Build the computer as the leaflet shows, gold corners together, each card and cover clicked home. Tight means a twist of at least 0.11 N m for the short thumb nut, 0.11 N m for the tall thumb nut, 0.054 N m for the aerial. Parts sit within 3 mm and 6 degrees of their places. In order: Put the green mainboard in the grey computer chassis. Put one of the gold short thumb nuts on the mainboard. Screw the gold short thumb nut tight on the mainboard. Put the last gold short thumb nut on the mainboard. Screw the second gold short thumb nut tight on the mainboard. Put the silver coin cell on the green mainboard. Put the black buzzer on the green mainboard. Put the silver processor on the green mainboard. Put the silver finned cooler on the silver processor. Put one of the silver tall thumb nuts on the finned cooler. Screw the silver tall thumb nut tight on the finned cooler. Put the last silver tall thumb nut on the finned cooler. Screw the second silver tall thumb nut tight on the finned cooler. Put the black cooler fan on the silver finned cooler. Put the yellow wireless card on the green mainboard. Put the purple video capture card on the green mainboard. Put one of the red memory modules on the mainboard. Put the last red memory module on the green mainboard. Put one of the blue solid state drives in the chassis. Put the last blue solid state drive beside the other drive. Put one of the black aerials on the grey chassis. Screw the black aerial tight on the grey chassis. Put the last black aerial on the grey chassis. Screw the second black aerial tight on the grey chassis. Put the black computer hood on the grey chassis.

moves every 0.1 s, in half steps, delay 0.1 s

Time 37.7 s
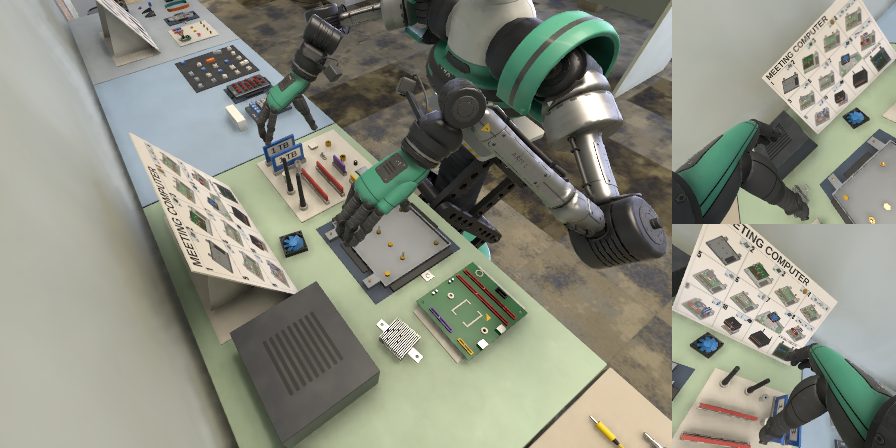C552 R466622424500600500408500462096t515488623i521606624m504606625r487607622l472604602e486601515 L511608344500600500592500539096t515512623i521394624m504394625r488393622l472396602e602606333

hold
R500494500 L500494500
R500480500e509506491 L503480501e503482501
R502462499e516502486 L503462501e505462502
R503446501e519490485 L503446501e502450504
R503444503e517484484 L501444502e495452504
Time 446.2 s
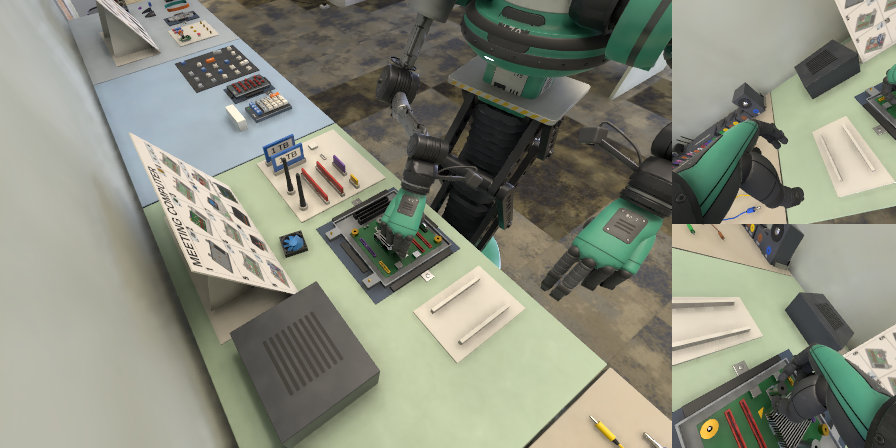C552 R531658363500600500454500411012t512528625i519564625m507545569r490542562l479541556e534623469 L586618323500600500573500569068t515495625i523412626m506411626r490460566l479461559e680598365

Rt492508499i508493499
Rt500509499i501492499
Rt506510499i495490498
Rt509511499i493489497
Rt510507500i495494498
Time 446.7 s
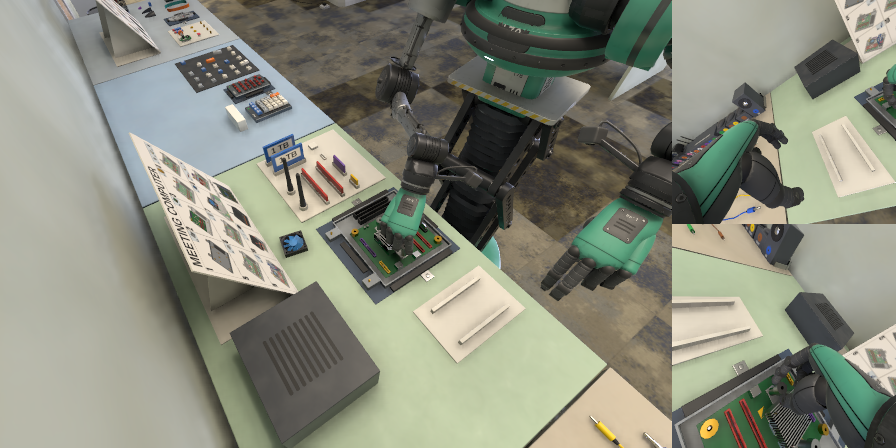C552 R531658363500600500454500411000t503536624i526554625m507545569r490542562l479541556e534623469 L586618323500600500573500569068t516495625i523412626m506411626r490460566l479461559e680598365

Rt510507499
Rt511507498i497494497
Rt511508497i497493496
Ri496493496
Rt510510497i495492497
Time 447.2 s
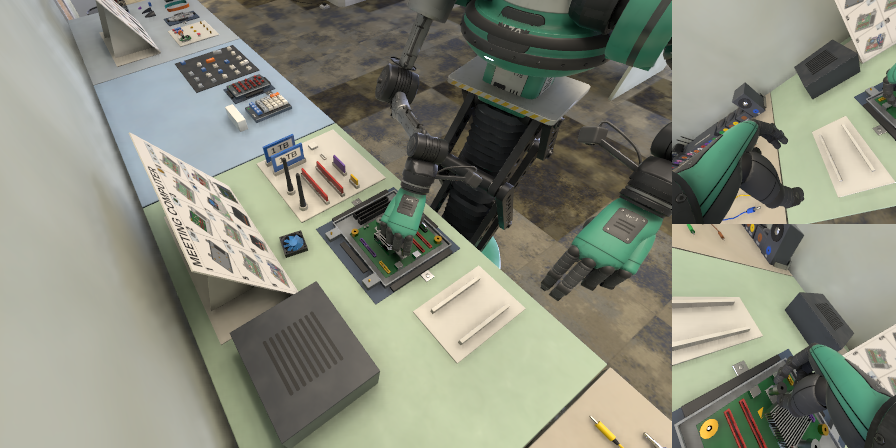C552 R531658363500600500454500411002t508534624i523557625m507545569r490542562l479541556e534623469 L585618323500600500573500569068t515495625i523412626m506411626r490460566l479461559e680598365

Rt510511497
Rt509511496i497491496
Ri499490496
Rt503499500i498502500
Rt502496500i499505500
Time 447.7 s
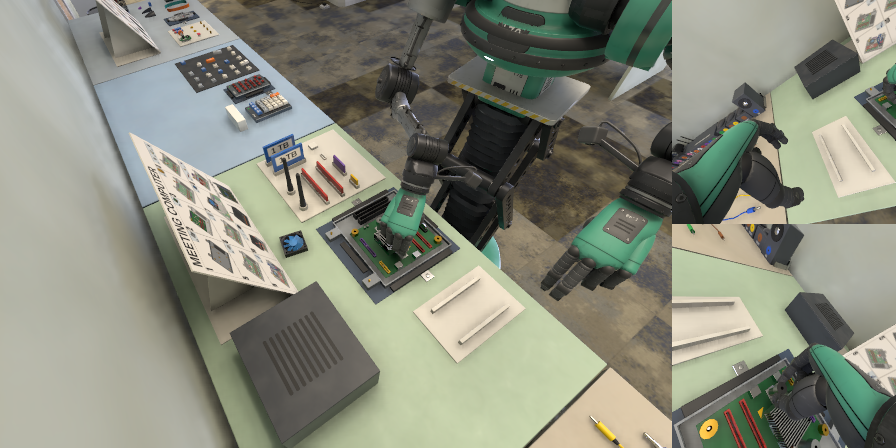C552 R530658363500600500454500411005t515532624i516559625m507545569r490542562l479541556e534623470 L585618323500600500573500569068t516495625i523412626m506411626r490460566l479461559e680598365

Rt501496500
Rt496498500i503503500
Rt490501500i509499500
Rt487505500i512495500
Rt489507500i511494500
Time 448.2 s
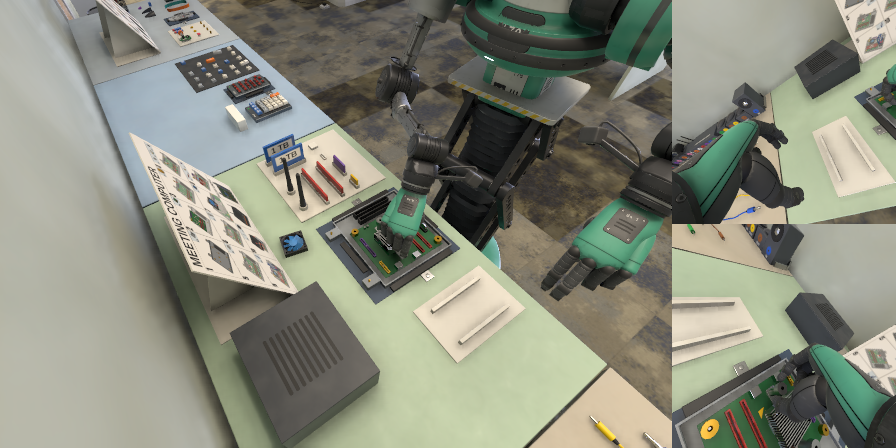C552 R531658363500600500454500411010t509529625i522563625m507545569r490542562l479541556e534623469 L586618323500600500573500569068t516495625i523412626m506411626r490460566l479461559e680598365

Rt497508499i504493499
Rt504510499i497491498
Rt509511498i493489497
R500500500t510507499i495492498
Rt510506499
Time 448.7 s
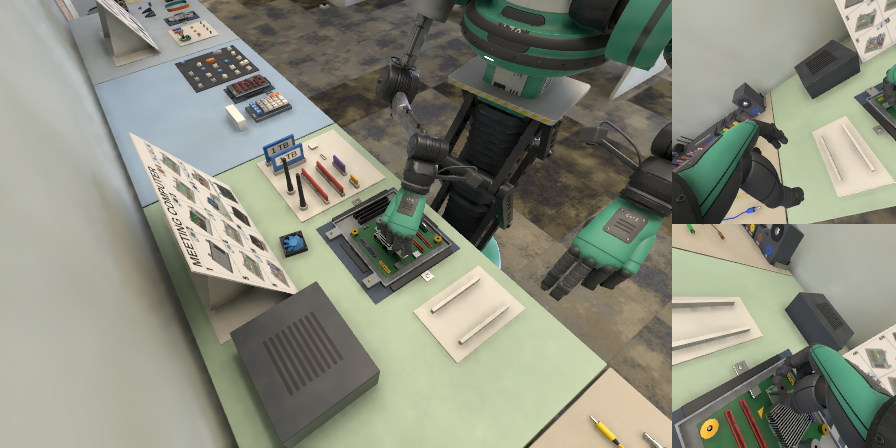C552 R531658363500600500454500411000t504537624i525554625m507545569r490542562l479541556e534623469 L586618323500600500573500569068t515495625i523412626m506411626r490460566l479461559e680598365

Ri497494497
Rt510507498i496494497
Rt511508498i495494497
Rt511509497i495493496
Rt511510497i495492497
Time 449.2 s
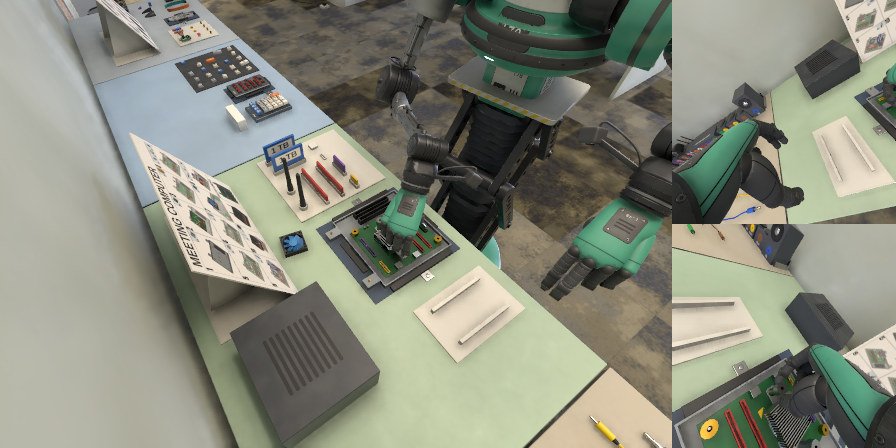C552 R531658363500600500454500411002t507534624i522557625m507545569r490542562l479541556e534623469 L586618323500600500573500569068t516495625i523412626m506411626r490460566l479461559e680598365

Rt511511496
hold
Rt505500500i499501500
Rt503497500i499503500
Rt502496500i499505500
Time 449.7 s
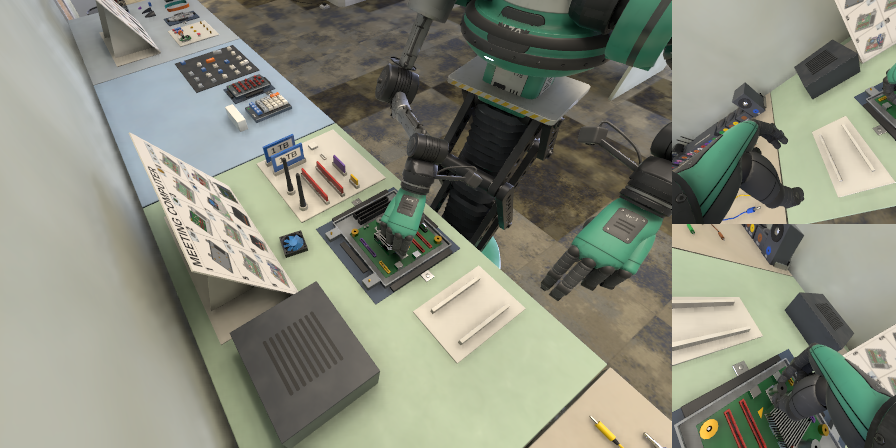C552 R531658363500600500454500411007t515531625i516561626m507545569r490542562l479541556e534623470 L586618323500600500573500569068t516495625i523412626m506411626r490460566l479461559e680598365

Rt498497499i501503499
Rt492499500i507501500
Rt487504500i511497500
Rt487507500i511494500
Rt493508499i506493499
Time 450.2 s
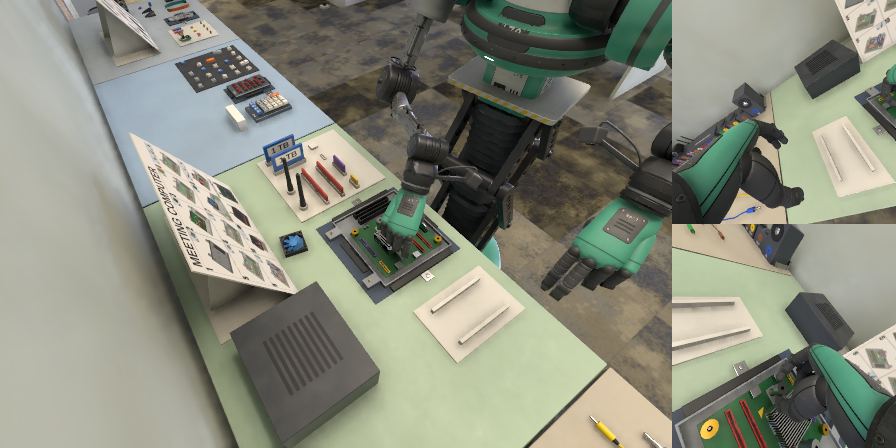C552 R531658363500600500454500411009t506530624i525562626m507545569r490542562l479541556e535623469 L586618323500600500573500569068t515495625i523412626m506411626r490460566l479461559e680598365

Rt502509499i500491498
Rt508510499i495489497
Rt509510499i494489497
Rt510507499i496494498
Ri496494498
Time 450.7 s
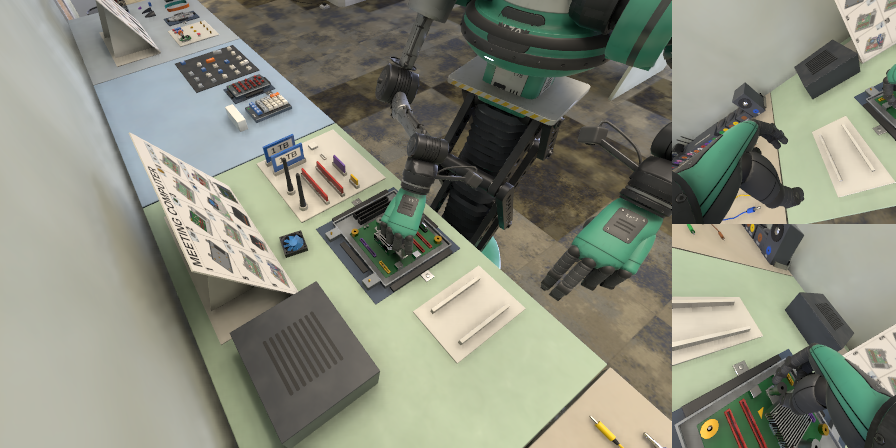C552 R531658363500600500454500411000t504536624i526554625m507545569r490542562l479541556e534623470 L586618323500600500573500569068t516495625i523412626m506411626r490460566l479461559e680598365

Rt510507498i496494497
Rt511507498i496493497
Rt512508497i496493496
Ri496492496
Rt511510497i495491496
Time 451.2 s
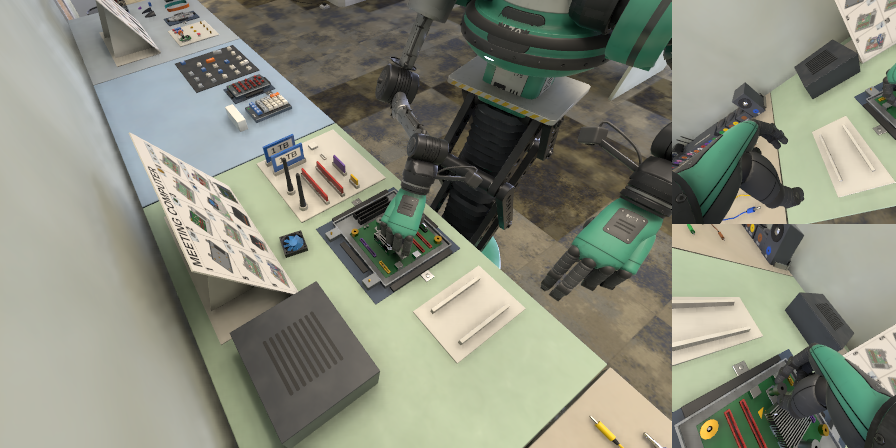C552 R531658363500600500454500411003t508533624i521558625m507545569r490542562l479541556e534623469 L586618323500600500573500569068t515495625i523412626m506411626r490460566l479461559e680598365

Rt510512497
Ri499490497
Rt503499499i500502500
Rt501496499i499505500
Rt499496500i500504500
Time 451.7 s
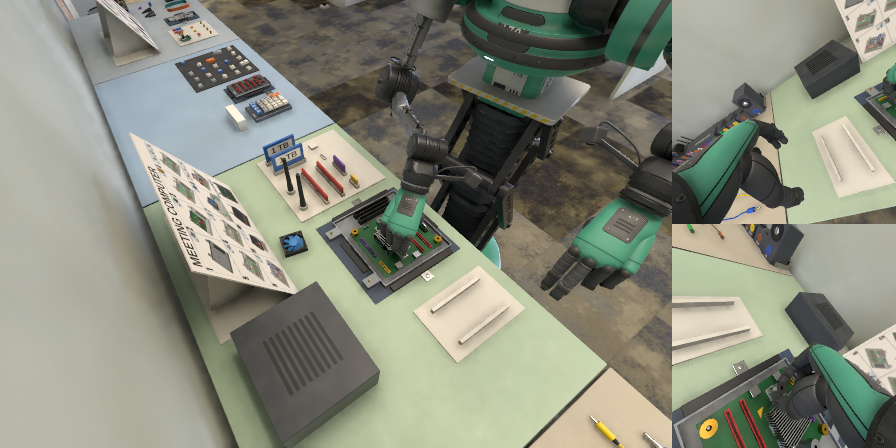C552 R530658363500600500454500411007t515530624i516561625m507545569r490542562l479541556e534623470 L585618323500600500573500569068t516495625i523412626m506411626r490460566l479461559e680598365

Rt495498500i505502500
Rt489502500i510498500
Rt487506500i512495500
Rt491508500i509493500
Rt498508500i502493499
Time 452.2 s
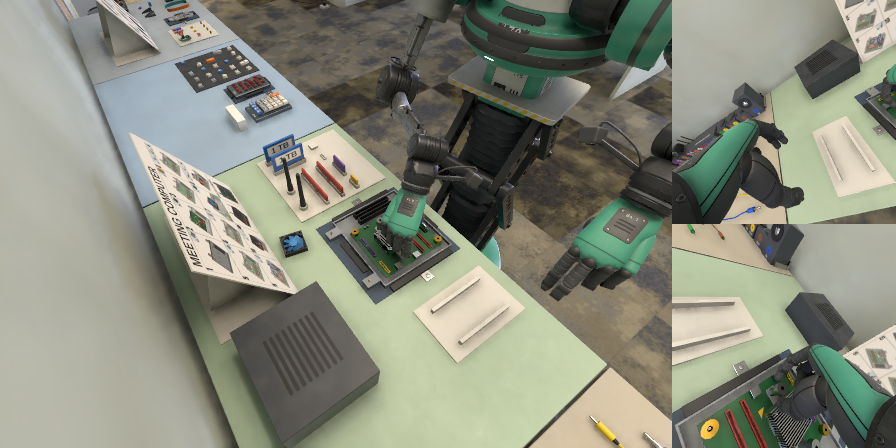C552 R531658363500600500454500411006t503531624i527561625m507545569r490542562l479541556e535623469 L586618323500600500573500569068t516495625i523412626m506411626r490460566l479461559e680598365

Rt506510499i496490498
Rt509511499i494489497
Rt510507499i495493498
hold
Rt510506498i496494497
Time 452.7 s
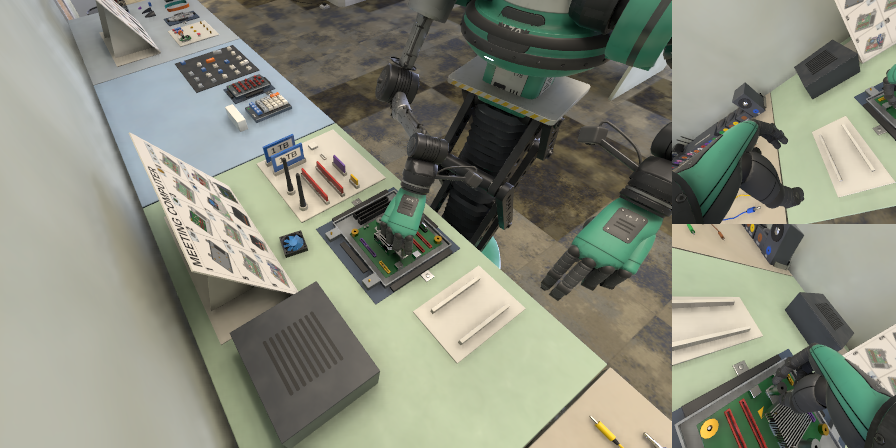C552 R531658363500600500454500411000t504536625i525554625m507545569r490542562l479541556e534623470 L586618323500600500573500569068t516495625i523412626m506411626r490460566l479461559e680598365

Rt510508498i496494497
Rt511509497i496493496
Ri496493496
Rt510510496i496492496
Rt510511496
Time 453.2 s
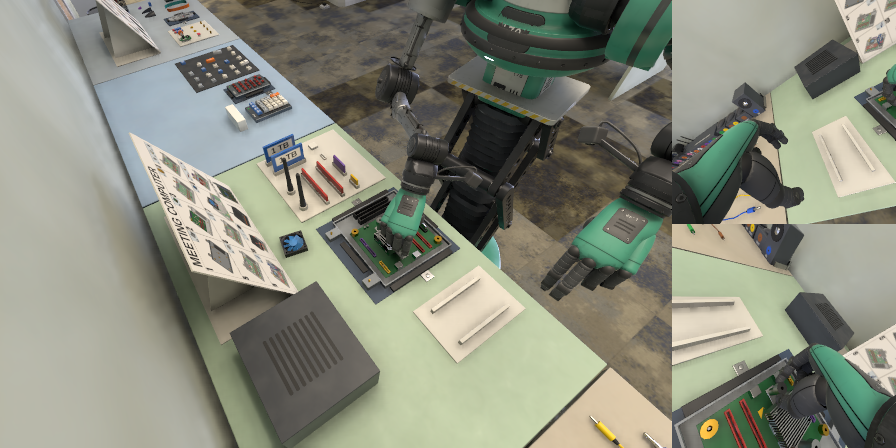C552 R531658363500600500454500411004t510533624i520558625m507545569r490542562l479541556e534623470 L586618323500600500573500569068t516495625i523412626m506411626r490460566l479461559e680598365

hold
Rt503500500i498501500
Rt502497500i498504500
Rt502496500i499505500
Rt498497500i503503500
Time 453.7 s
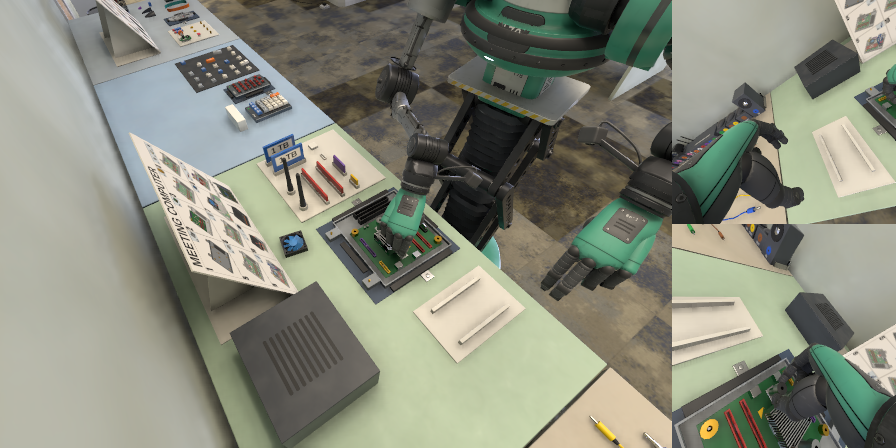C552 R531658363500600500454500411008t515530624i515562625m507545569r490542562l479541556e534623470 L586618323500600500573500569068t515495625i523412626m506411626r490460566l479461559e680598365

Rt491500500i508500500
Rt487504500i512496500
Rt488507500i511494500
Rt495508500i505493500
Rt503510499i498491498
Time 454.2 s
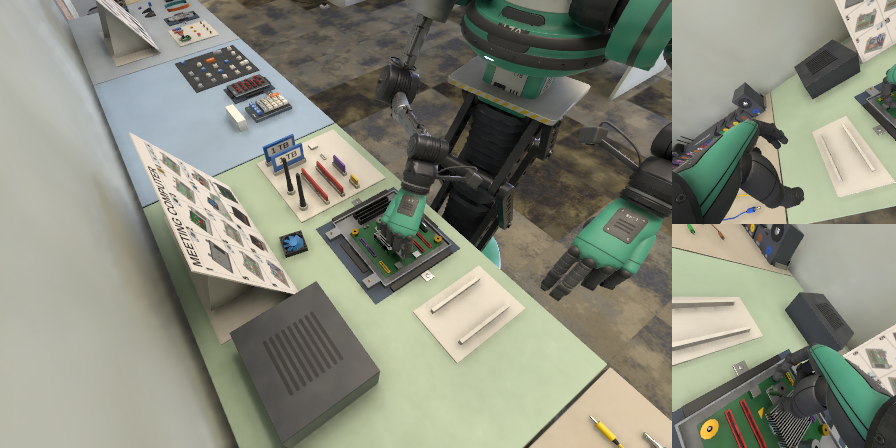C552 R531658363500600500454500411005t502532625i529559625m507545569r490542562l479541556e535623469 L586618323500600500573500569068t516495625i523412626m506411626r490460566l479461559e680598365

Rt509511498i494489497
R500500500t511507499
Ri496494498
hold
Rt510507498i496494497
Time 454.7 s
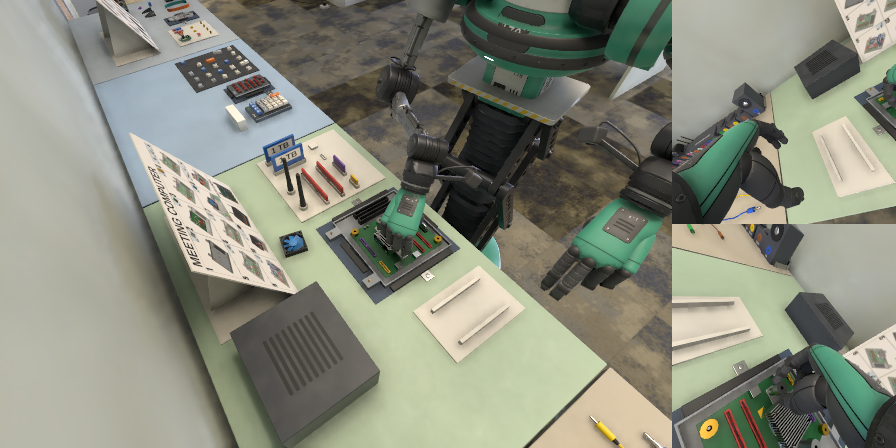C552 R531658363500600500454500411000t505536624i525555625m507545569r490542562l479541556e534623470 L585618323500600500573500569068t516495625i523412626m506411626r490460566l479461559e680598365

Ri495494497
Rt512508497i495493497
Rt511509497i495492497
Rt511511496i496491496
hold
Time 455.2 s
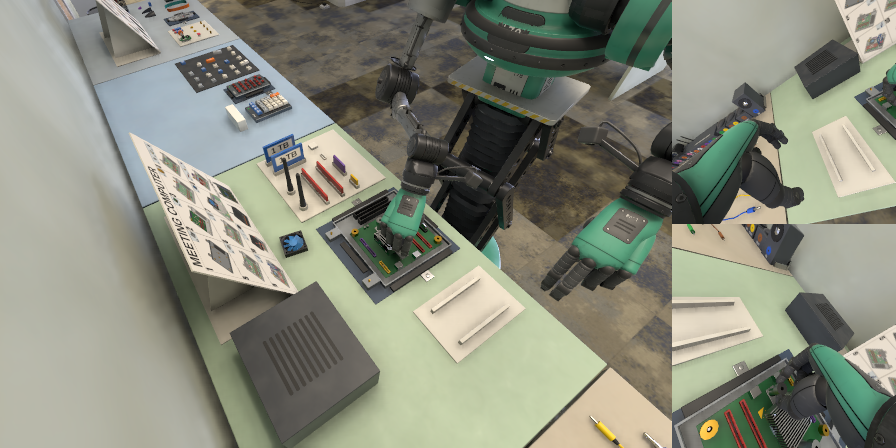C552 R531658363500600500454500411004t510532624i519558625m507545569r490542562l479541556e534623469 L586618323500600500573500569068t516495625i523412626m506411626r490460566l479461559e680598365

Rt505501500i498501500
Rt504498500i499503500
Rt502496500i499505500
Rt499497500i501503500
Rt494499500i506501500
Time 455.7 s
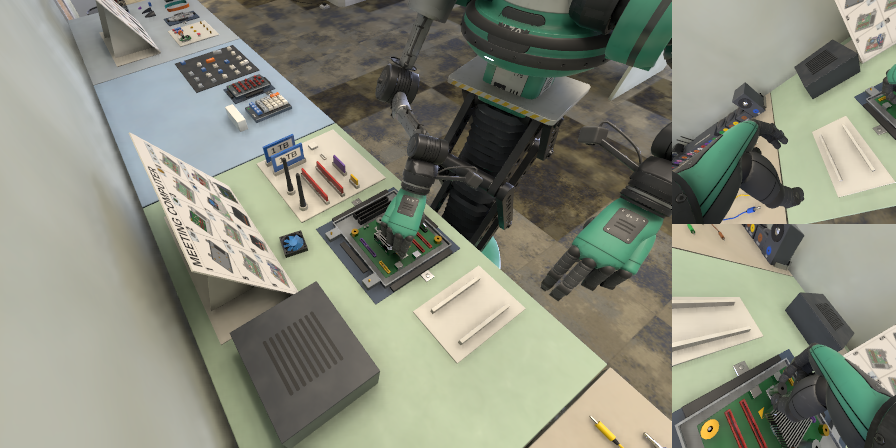C552 R531658363500600500454500411010t516528624i515563625m507545569r490542562l479541556e535623469 L586618323500600500573500569068t515495625i523412626m506411626r490460566l479461559e680598365

Rt489503500i511497500
Rt487507500i512494500
Rt492508499i508493499
Rt500509499i501492499
Rt506510499i495490498
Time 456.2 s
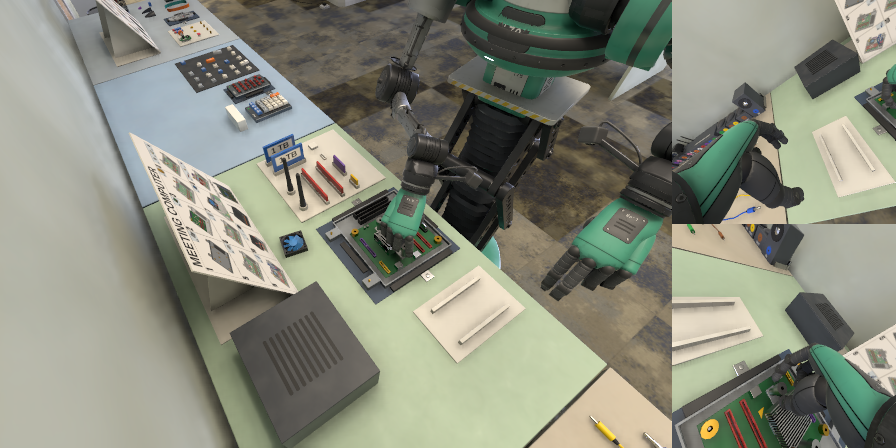C552 R531658363500600500454500411001t502534624i529557625m507545569r490542562l479541556e535623469 L586618323500600500573500569068t515495625i523412626m506411626r490460566l479461559e680598365

Rt509511499i493489497
Rt510507499i496493497
Ri496494497
Rt510507498
Rt510508498i495494497
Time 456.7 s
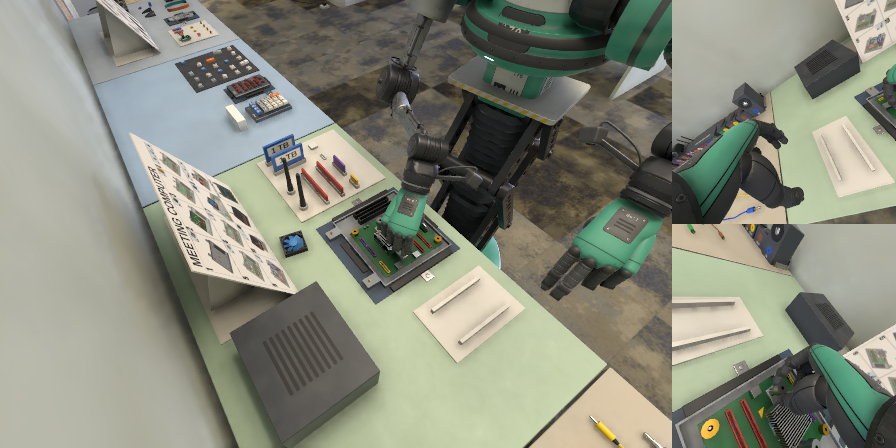C552 R531658363500600500454500411000t505535625i525555625m507545569r490542562l479541556e535623470 L586618323500600500573500569068t516495625i523412626m506411626r490460566l479461559e680598365

Rt510509497
Rt510510497i495493497
Rt510511496
Rt509512496i497491496
Rt508513496
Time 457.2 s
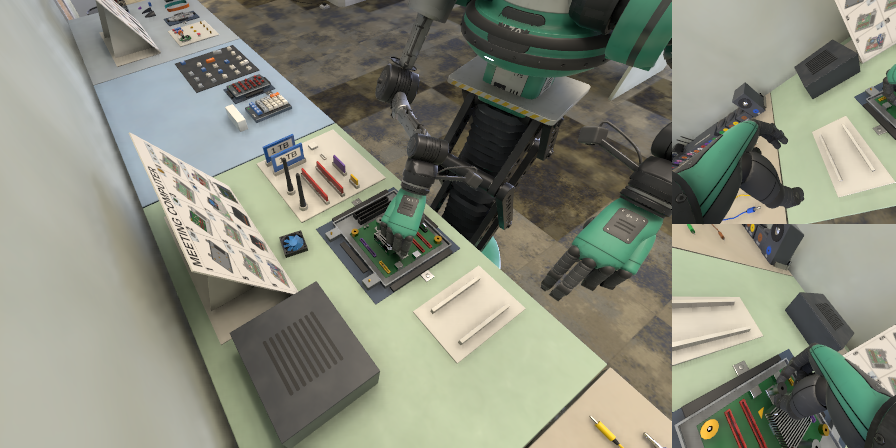C552 R531658363500600500454500411005t513532625i518559626m507545569r490542562l479541556e535623469 L586618323500600500573500569068t515495625i523412626m506411626r490460566l479461559e680598365

Rt502499500i498502500
Rt501496500i499505500
Rt500496500i499505500
Rt496498500i504503500
Rt490501500i509499500
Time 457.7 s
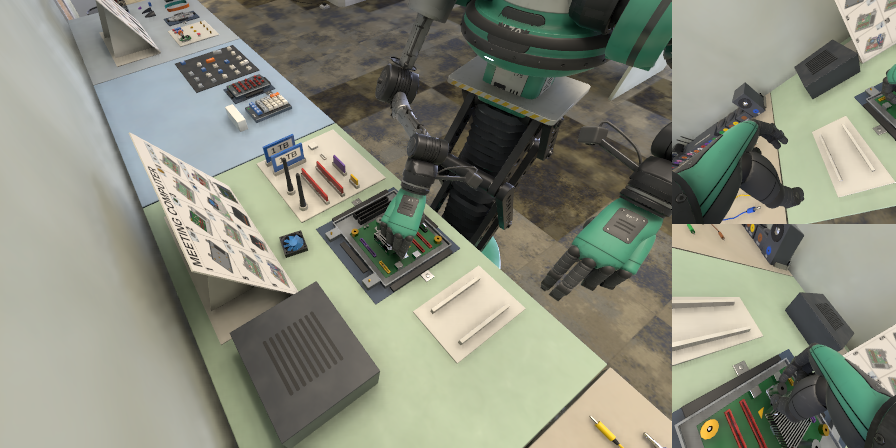C552 R531658363500600500454500411011t516528625i516564625m507545569r490542562l479541556e535623469 L586618323500600500573500569068t516495625i523412626m506411626r490460566l479461559e680598365

Rt487505500i512495500
Rt489507500i510494500
Rt496508499i503493499
Rt504510499i497491498
Rt509511498i494488497
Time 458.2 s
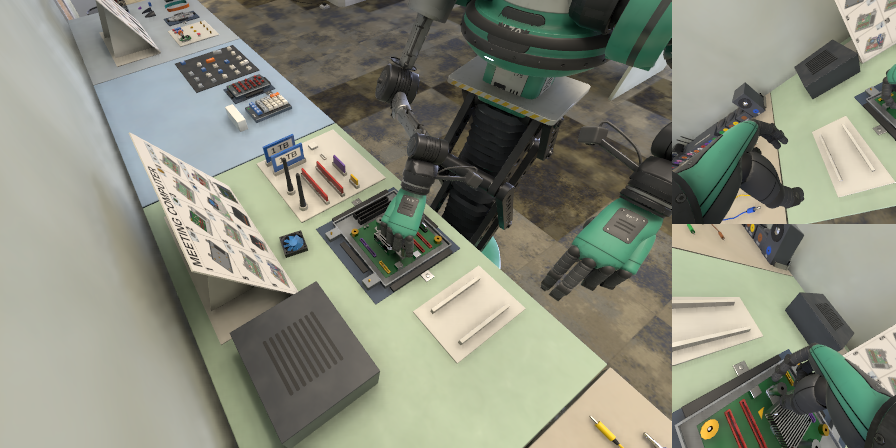C552 R531658363500600500454500411001t502535624i528557625m507545569r490542562l479541556e535623469 L586618323500600500573500569068t516495625i523412626m506411626r490460566l479461559e680598365

Rt510507499i495492498
Ri496494498
Rt510506499
Rt510507498i496494497
Rt511508497i496494496
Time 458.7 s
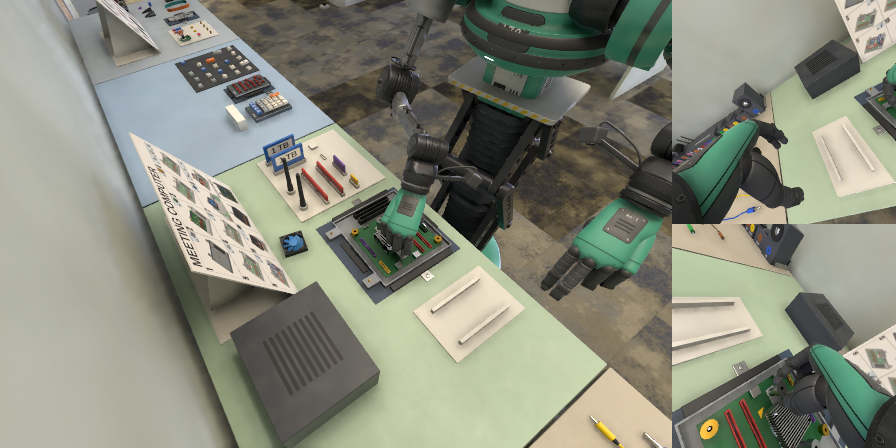C552 R531658363500600500454500411000t505535625i524555625m507545569r490542562l479541556e534623470 L586618323500600500573500569068t515495625i523412626m506411626r490460566l479461559e680598365

Rt511509497i495493496
Rt511510497
Ri497491497
Rt508512496
Rt504500499i497501500
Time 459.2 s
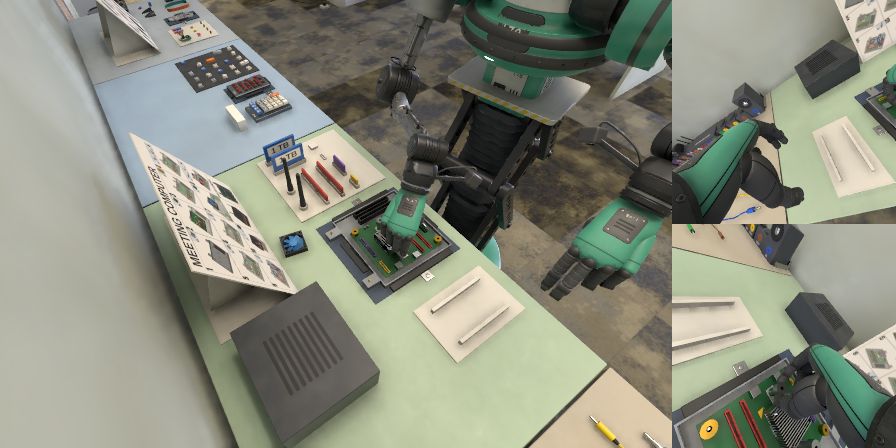C552 R531658363500600500454500411005t512532625i517559625m507545569r490542562l479541556e534623469 L586618323500600500573500569068t516495625i523412626m506411626r490460566l479461559e680598365

Rt503497500i498504500
Rt503496500i499505500
Rt499497500i502503500
Rt492499500i507501500
Rt487504500i511497500
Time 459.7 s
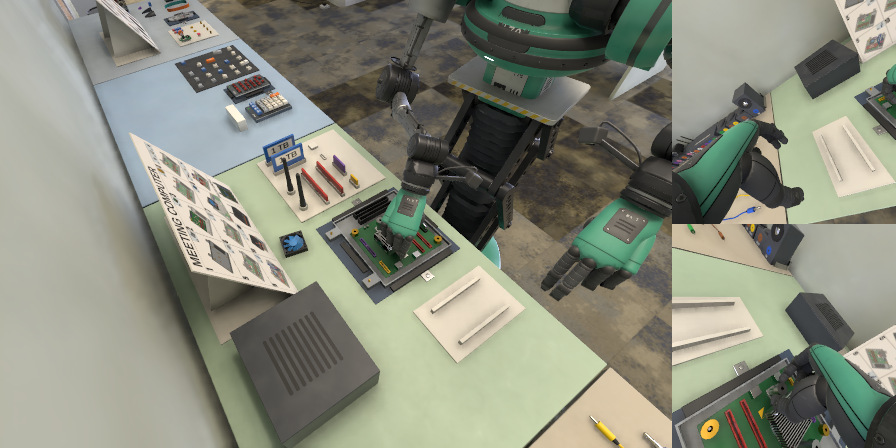C552 R531658363500600500454500411011t515528624i517564625m507545569r490542562l479541556e535623469 L586618323500600500573500569068t515495625i523412626m506411626r490460566l479461559e680598365

Rt487507500i511494500
Rt493508499i506493499
R500500500t502509499i500491498
Rt508510499i495489497
Rt509510499i494489497
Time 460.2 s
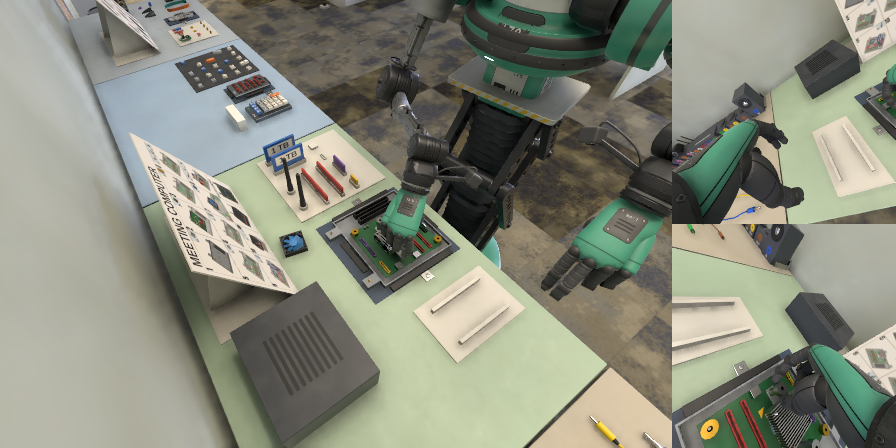C552 R531658363500600500454500411000t503536624i527554624m507545569r490542562l479541556e535623469 L586618323500600500573500569068t516495625i523412626m506411626r490460566l479461559e680598365

Rt510507499i496494498
Ri496494498
Rt510507498i496494497
Rt511507498i496494497
Rt512508497i496493496
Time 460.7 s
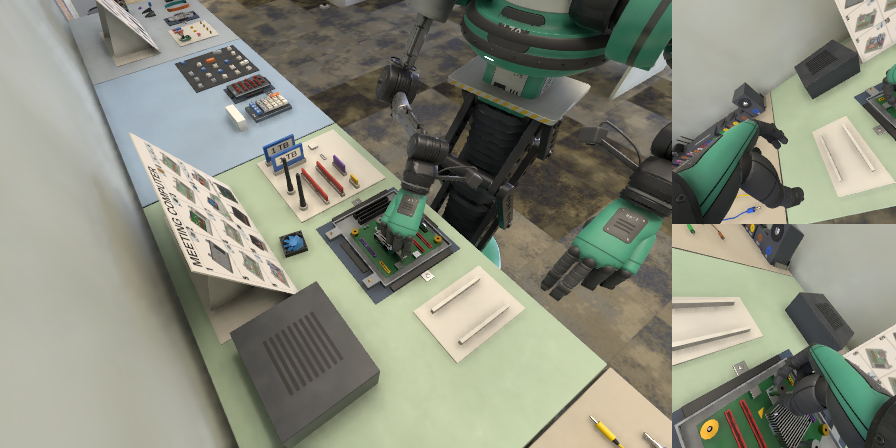C552 R531658363500600500454500411000t505535624i523556625m507545569r490542562l479541556e535623469 L586618323500600500573500569068t515495625i523412626m506411626r490460566l479461559e680598365

Rt512509497i496493496
Ri496492497
Rt510512497
hold
Rt504499500i498502500
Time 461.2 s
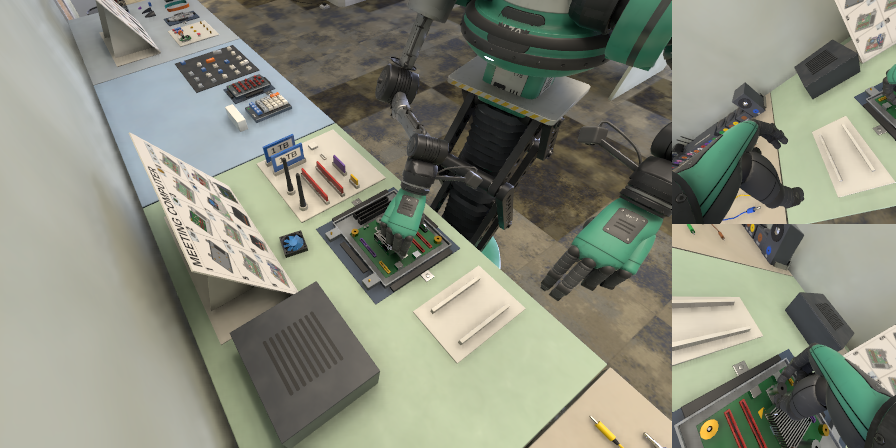C552 R531658363500600500454500411005t513532624i517560625m507545569r490542562l479541556e535623469 L586618323500600500573500569068t516495625i523412626m506411626r490460566l479461559e680598365

Rt503496500i498505500
Rt500496500i499504500
Rt495498500i504502500
Rt489502500i510498500
Rt487506500i512495500
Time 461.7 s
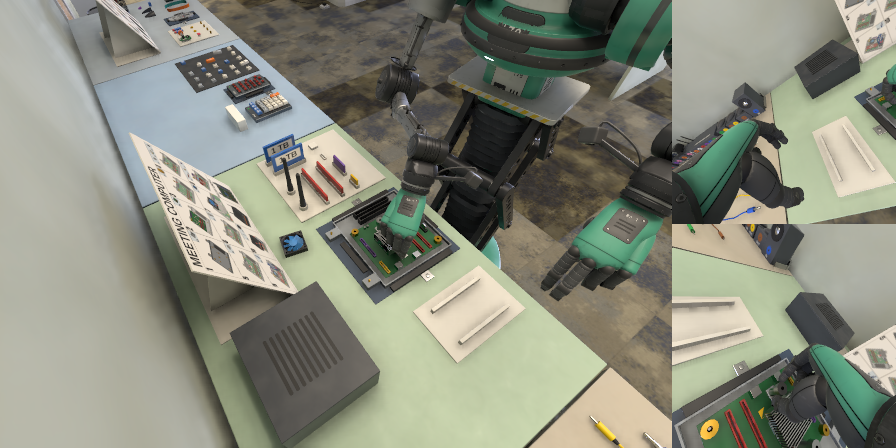C552 R531658363500600500454500411011t512528625i518564625m507545569r490542562l479541556e535623469 L586618323500600500573500569068t515495625i523412626m506411626r490460566l479461559e680598365

Rt491507499i509493499
Rt498508499i502492499
Rt505510499i496490498
Rt509511499i494489497
Rt510507500i496493498
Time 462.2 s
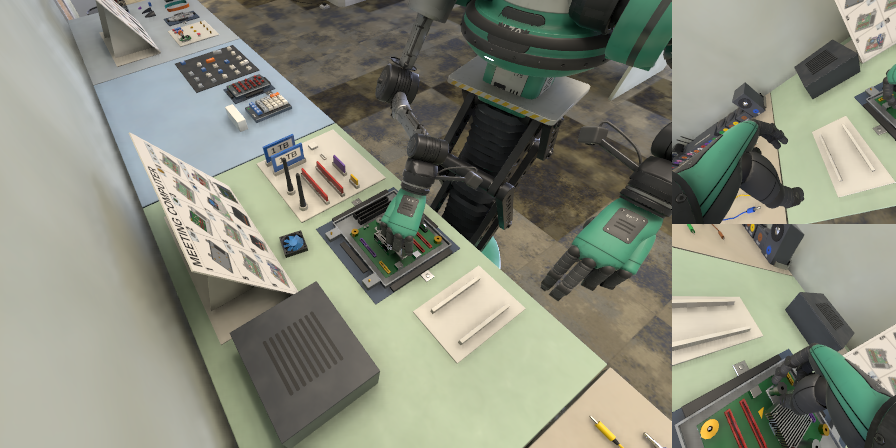C552 R531658363500600500454500411000t503536624i526554625m507545569r490542562l479541556e535623469 L586618323500600500573500569068t516495625i523412626m506411626r490460566l479461559e680598365

Rt510507499
Rt510507498i496494497
Rt510508498i495494497
Rt511508497i495493496
Rt511509497i495492496
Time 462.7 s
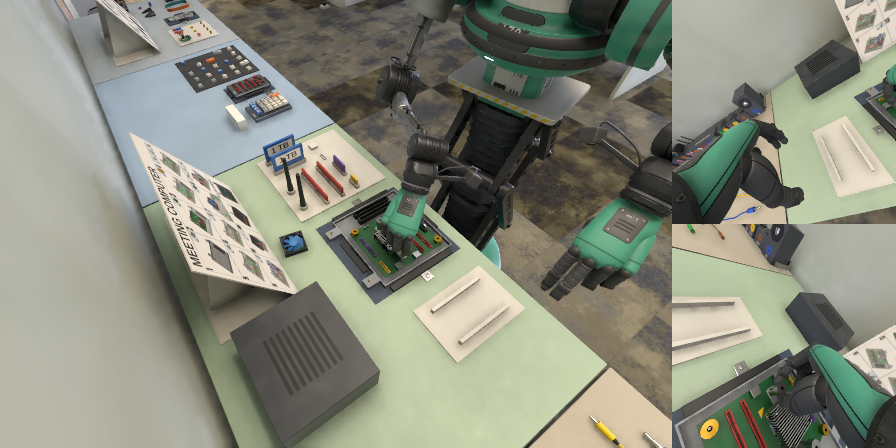C552 R531658363500600500454500411001t506534624i523557625m507545569r490542562l479541556e535623469 L586618323500600500573500569068t516495625i523412626m506411626r490460566l479461559e680598365

Rt512510496i496492496
hold
Rt510512497i499490497
Rt505500500i498502500
Rt504497500i498504500
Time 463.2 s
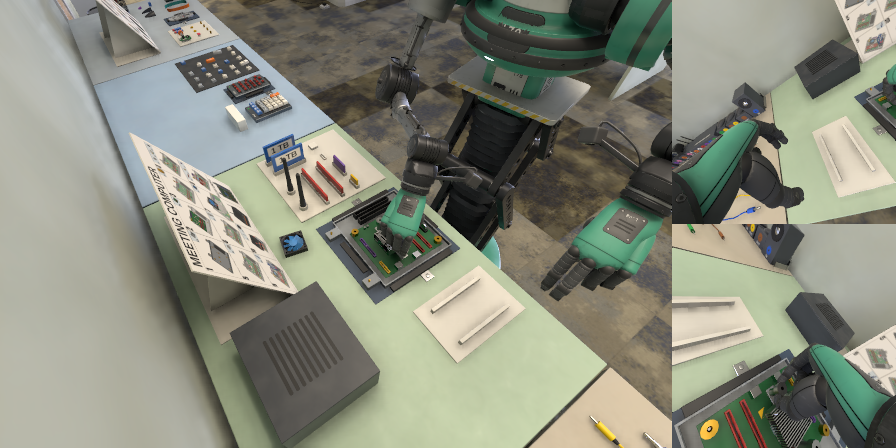C552 R531658363500600500454500411005t512532624i517559625m507545569r490542562l479541556e535623469 L586618323500600500573500569068t516495625i523412626m506411626r490460566l479461559e680598365

Rt503496500i499505500
Rt498497500i502503500
Rt492500500i508500500
Rt487504500i512496500
Rt488507500i511494500
